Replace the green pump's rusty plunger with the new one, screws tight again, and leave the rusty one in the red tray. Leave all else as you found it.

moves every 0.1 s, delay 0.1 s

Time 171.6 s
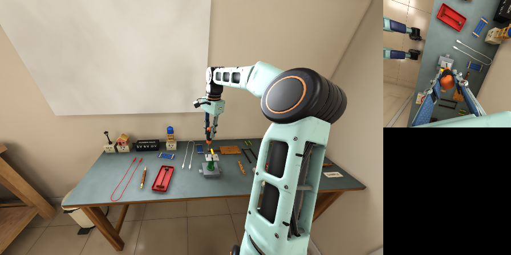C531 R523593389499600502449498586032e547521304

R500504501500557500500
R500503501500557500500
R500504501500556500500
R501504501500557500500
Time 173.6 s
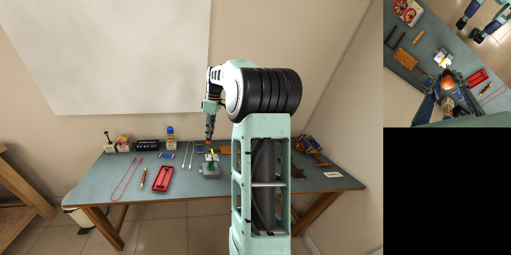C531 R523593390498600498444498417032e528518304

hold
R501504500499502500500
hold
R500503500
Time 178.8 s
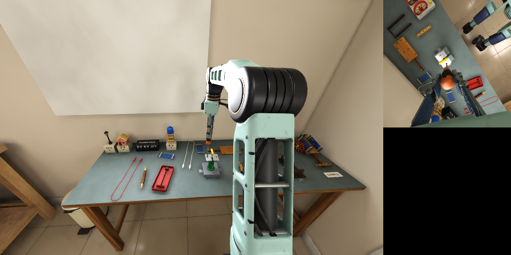C531 R523594390499600499462498407032e529518303

R500505500500534500500
hold
hold
R500505501499501500500
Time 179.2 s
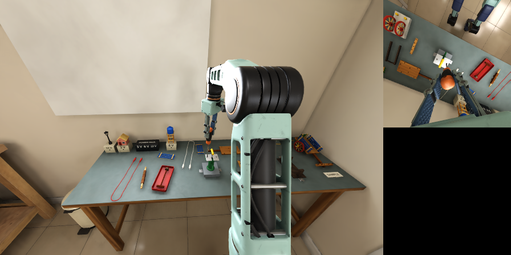C531 R522594389498600500430499429032e527518302

hold
hold
R500500500
R500496500500497500500
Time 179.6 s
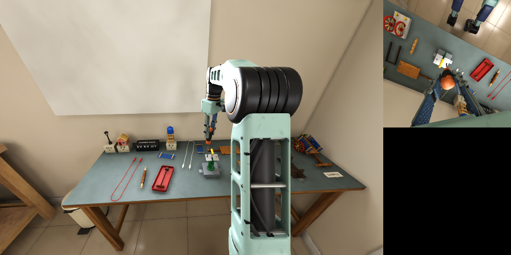C531 R522594390498600499429498429032e527518303

R500495500500477500500
R500496500500455499500
R501499500500446499500
R500500500500444500500
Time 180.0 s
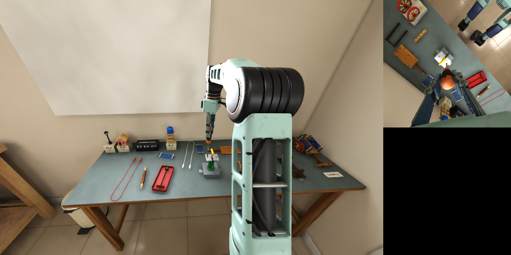C531 R522592389499600498468498405032e528518303

R500500500500444500500
R500500500500444499500
R500499500500444499500e509501500
R500499500500444500500
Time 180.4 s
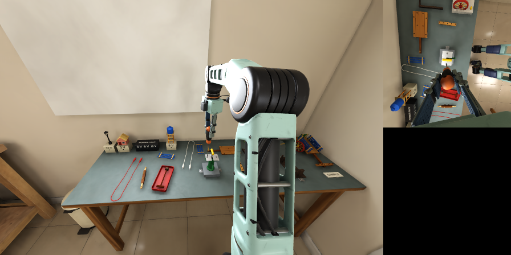C531 R522592389501600498550498413032e530518303

R501500500500444500500
R500500500500443500500
R500500500500444500500
R500500500500445499500
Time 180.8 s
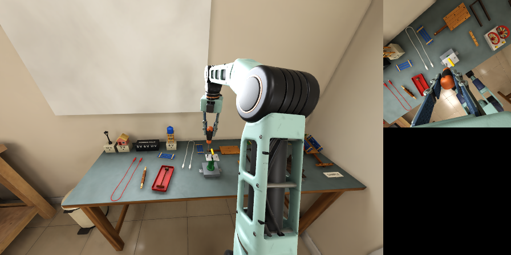C531 R523592389502600499598498482032e534518303

R500500500500444499500
R500500500500444500500
R500500500500443500500
R500500500500444499500e511501499
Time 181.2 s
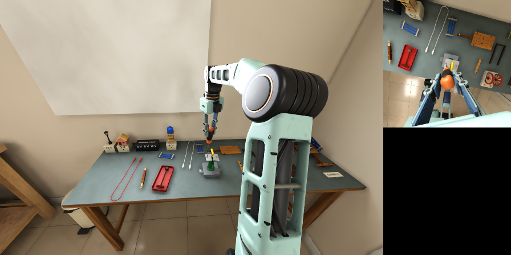C531 R523592389502600501578498562032e537518303

R499500500500444499500
R500500500500444500500
R500500500500444500500
R500500500500444500500
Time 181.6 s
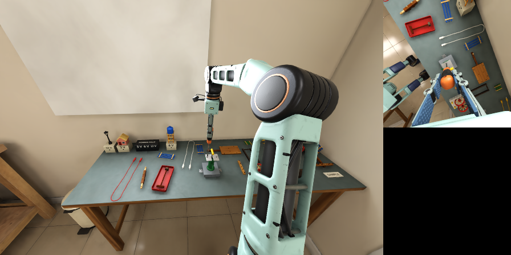C531 R523592389501600502505498600032e541519303

R500500500500444499500
R500500500500448500500
R500504499500467500500
R501508500500493500500
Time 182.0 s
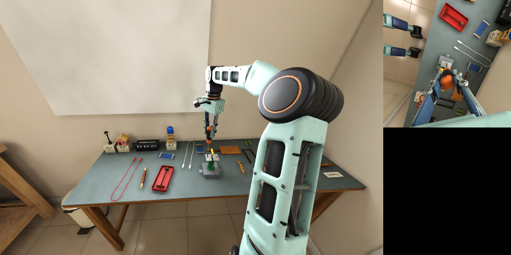C531 R523592389499600501433498574032e546520304

R500507500500522500500e499499499
R500504500500545500500e494498498
R500504501500555500500
R500504501500557500500
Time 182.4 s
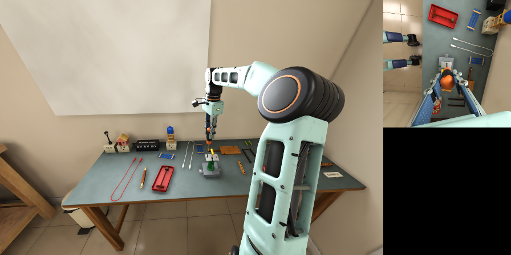C531 R523594389500600502468498595032e545520303

R500504501500558500500
R500504501500557500500
R501504501500557500500
R501504501500557500500
